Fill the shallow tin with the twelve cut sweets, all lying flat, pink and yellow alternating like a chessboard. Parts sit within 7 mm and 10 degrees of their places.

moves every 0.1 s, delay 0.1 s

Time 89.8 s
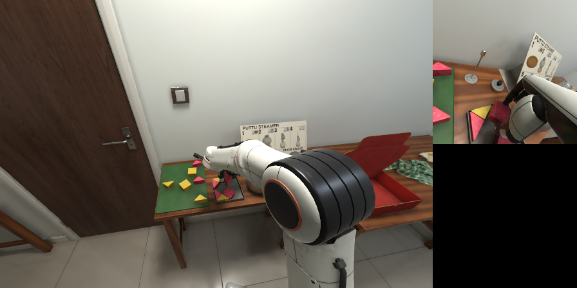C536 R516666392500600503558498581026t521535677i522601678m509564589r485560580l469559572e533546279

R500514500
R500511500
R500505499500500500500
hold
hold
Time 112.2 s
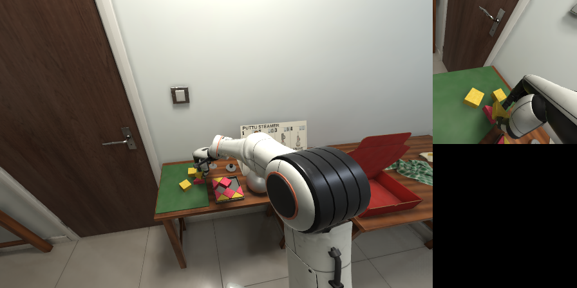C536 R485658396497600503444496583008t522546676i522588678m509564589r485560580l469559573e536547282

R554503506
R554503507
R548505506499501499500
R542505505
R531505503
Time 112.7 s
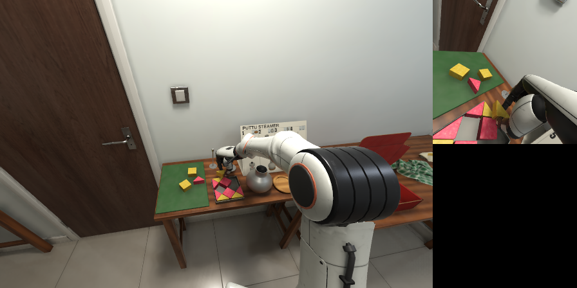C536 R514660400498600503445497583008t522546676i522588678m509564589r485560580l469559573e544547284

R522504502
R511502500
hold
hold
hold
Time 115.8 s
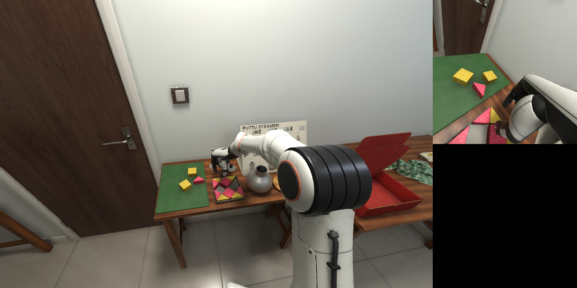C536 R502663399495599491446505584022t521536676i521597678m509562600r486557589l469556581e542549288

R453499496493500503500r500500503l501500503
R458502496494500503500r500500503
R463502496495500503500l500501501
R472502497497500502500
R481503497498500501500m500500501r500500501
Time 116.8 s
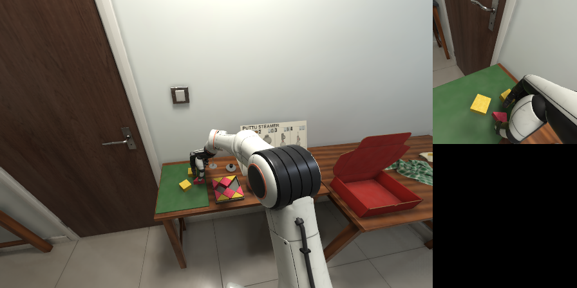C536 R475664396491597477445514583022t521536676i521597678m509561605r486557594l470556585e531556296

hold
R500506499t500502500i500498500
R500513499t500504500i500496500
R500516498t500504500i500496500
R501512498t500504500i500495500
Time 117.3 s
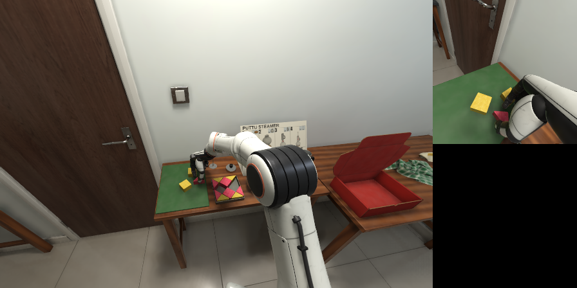C536 R475669396490597477445514583018t521539676i522595678m509562605r486557594l470556585e531557297

R501506499t500503500i500495500
Rt500503500i500495500
Rt500503500i500495500
Rt500504500i500495500
Rt500504500i501495500
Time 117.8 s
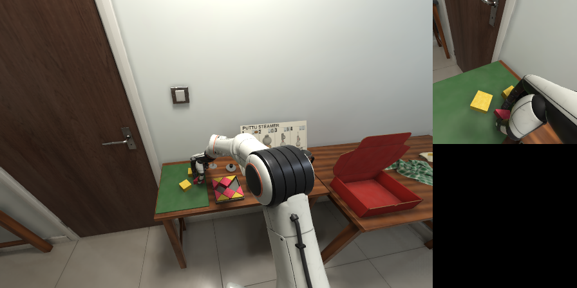C536 R475671396490597477445514583010t522543676i522588678m509562605r486557594l470556585e531558298

Rt500501499i500497499
Rt500505499i501494498m500500497r500500498l500500498
Rt500508498i501492497m500499495r500500496l501500496
Rt501509498r500500496l501501496
R500498499t501510498i501492498m500500495r500500496l501501496
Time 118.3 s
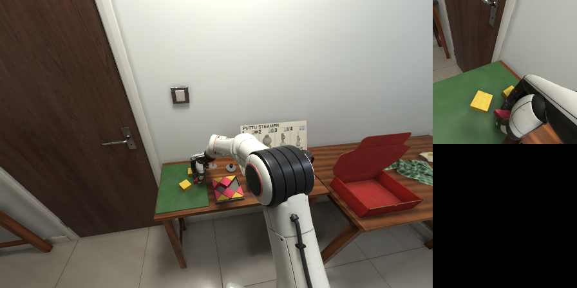C536 R475671396490597477445514583008t521544677i522585678m509561602r486557591l470556582e531558298

R500492499m500500495r500500496l501501496
R501485499i501491498m500500496r500501496
R503478499500499500500i501490497m500500496r500501496l500501497
R505477499500496500500m500500496r499501496l500501497
R511481499500490500500m500500496r499501496l500501497
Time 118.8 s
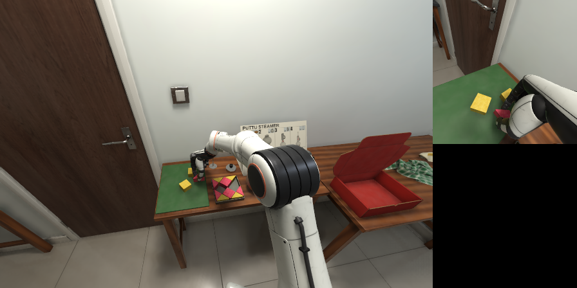C536 R475665396490597477444514582007t522545677i522586678m510562595r486558584l470558576e531556296

R517488499500485500500t501509497m500501496l500501497
R521493499499482501500r500502498
R522495499499482501500m500502498r500502498l500501498
R522496499499482500500
R522497498499482500500m499501499r499502499
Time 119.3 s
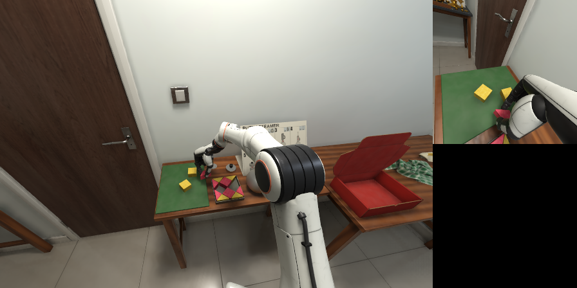C536 R485660396497597476423513562008t522545676i522585678m510564590r486560580l469559572e535558299

R522497498499481500500
R523498498499482500500
R522499498499482500500
R522499498499482500500
R522499498499482500500
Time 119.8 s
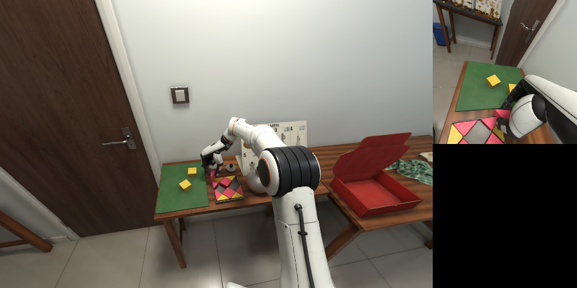C536 R497659395506597477406513532008t522545676i522585678m509564589r485561580l469560572e539563305

R523499498499482500500
R522500498498482500500
R522500498498482499500
R522501497499481499500
R522502497499481500500
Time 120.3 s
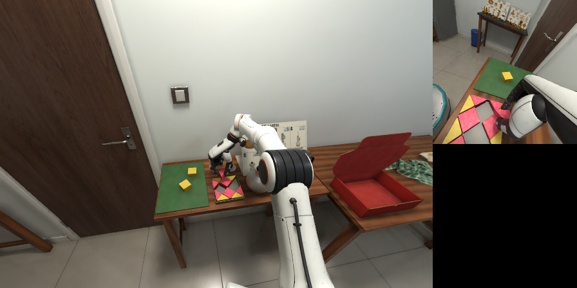C536 R510659395513597480401513498008t522545676i522585678m509564589r485561580l469560572e542570312

R522502498499482499500
R523503498499482499500
R522503497499482499500
R522504497498482499500
R519504497498484499500
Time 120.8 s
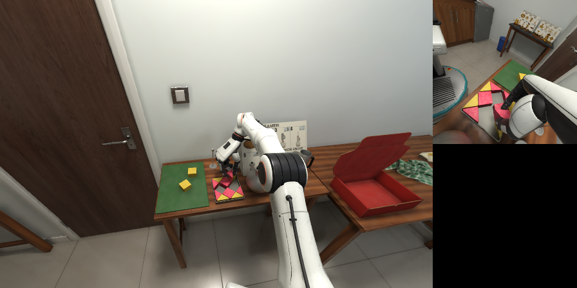C536 R522660394519597487407514465008t522545676i522585678m509564589r485561580l469560572e543577317

R516505497499486499500
R512504498499489499500
R509504498499493499500
R505503498499496499500
hold
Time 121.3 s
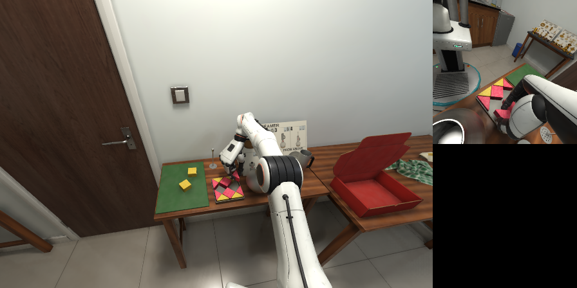C536 R529663394522597490417514446008t522545676i522585678m509564589r485561580l469560572e544582320

hold
hold
hold
R501500496
R501501493501501501500
R501501494501501502500
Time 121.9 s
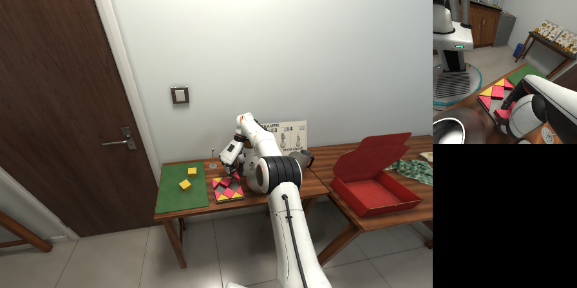C536 R529663393523597489417514446008t522545676i522585678m509564589r485561580l469560572e544582320

R502501496
R501505498
R501509499
R501513499
R501515500
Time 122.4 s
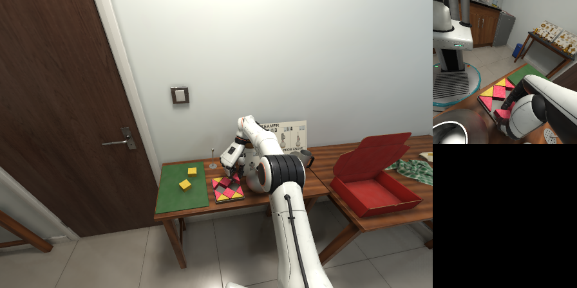C536 R529666392521597490416513446008t522545676i522585678m509564589r485561580l469560572e544580319

R501513501
R501509501
R501504500
hold
hold
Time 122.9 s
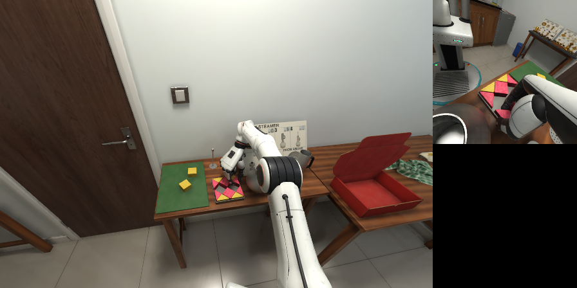C536 R529673393521597490416513447008t522545676i522585678m509564589r485561580l469560572e544583321

hold
R501500499t501505499i501495499
R501501499t499500500i500499500
Rt500499500i500501500
R501499499t500498500i500501500
R501494499t500498500i500502500
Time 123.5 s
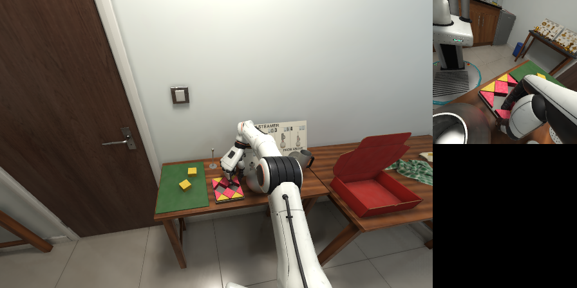C536 R529673393521597490416513447010t522544676i522587678m509564589r485561580l469560572e544583321

R499488499t499497500i499503500
R494483501501501501500t500492500i499510499m500498504r500497504l501498504
R488482503501503502500t500487500i499514499m500499505r501496505l500498504
R485489503501503502500t500486500i500515500m500499510r500498508l501497508
R486498502500503501500t500492500m500500507r500499505l500499505
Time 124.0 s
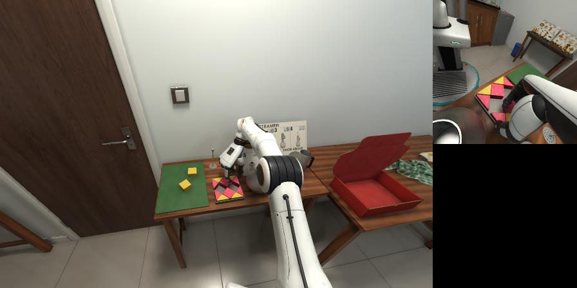C536 R526667394519598490415512448023t522535676i521597678m509563593r486558583l469558575e544582320

R492502501500502501500m500500508r500500504l500500504
Rt500499500m500500506r500500503l501500502
Rr500500503l501500502
Rr500500503l501500502
Ri500501500l500500502
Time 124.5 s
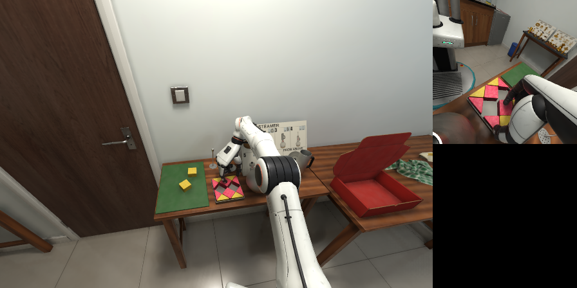C536 R522667395518598490414511451036t522526676i522606678m509562605r486557591l469556582e543583320

Rt499496501i499507501r500500502
Rt499483503i499516502
Rt500474502i499530500
Rt501466498i501530498l501499501
Rt501475496i501521497
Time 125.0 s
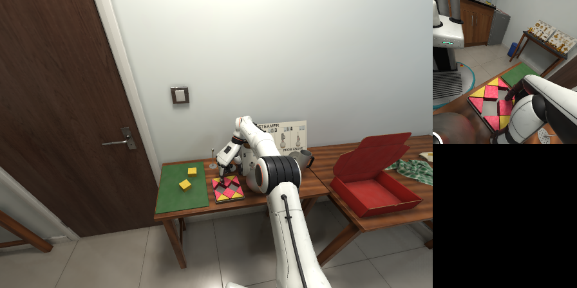C536 R522667395518598490414511451072t521504679i520632680m509562605r486557593l469556584e543582320

Ri501511498
R500498499
hold
R499499499t500503501i500497501
R492498501501502501500t500508501i500492501
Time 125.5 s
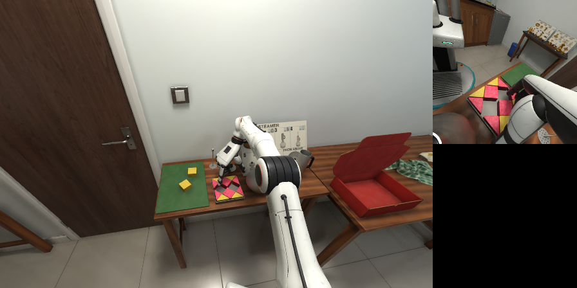C536 R522667395518598490414511451099t522484675i522647677m509562605r486557594l470555585e543583320

R483496504501504502500t500511501i500488501
R473495507502506502500t500512500i500491500
R465496509502507503500t500512500i500494498
R458496510503508504500t499513500i499492499
R455498511504510505500t499513500i499488500
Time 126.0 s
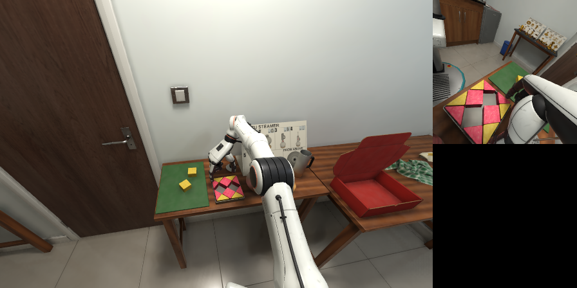C536 R508665399513599490409508460073t522502677i522631678m509562605r486557594l470555585e540584321

R453498511505510505500t500512500i500487500
R453499512505510505500t500511500i500488500
R452499512505510505500t500510497i500488492
R454501512505510505500t500509491i500491490
R458501510505509505500t500506492i500495491
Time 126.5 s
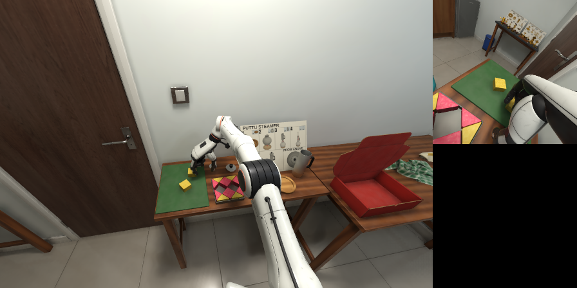C536 R482665406505600494403504478042t521522675i521609673m509562605r486557594l470555585e532587321

R463502509505508504500t500499500i500499496
R472502507505507503500t500499500
R481502505504505503500t501503495i500505505
R491500502t499502495i500500499
Rt499500497i500498498
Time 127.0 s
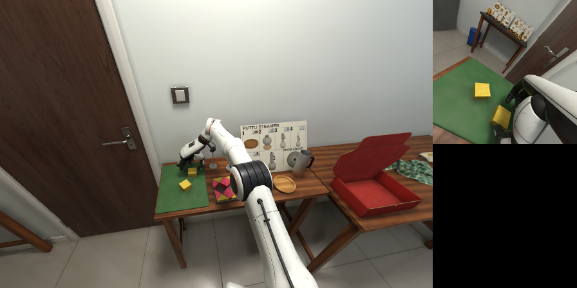C536 R466667410501600499400501490038t522527667i521610670m509562605r486557594l470555585e526588321

Rt500500499
hold
R500501500t501502495i501497495
R500507500t502504491i502495491
R501513499500499500500t502504491i502496491
